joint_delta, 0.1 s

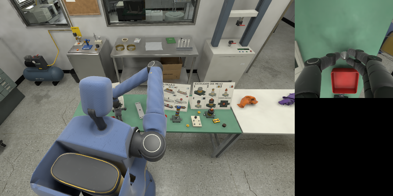R joints 100 -8 -119 112 -59 -2 6, 492 208 816, 1 0 -100, -94 -34 -1, 18, tips 0 -21 176, 15 20 178, -15 18 177. Torso joints 718. Base. Camera -201 -302 2012, 64 19 -74, 25 -97 -3

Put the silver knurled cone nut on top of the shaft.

R510503510506495511504486t500511496i500491497m500492497 B500500500
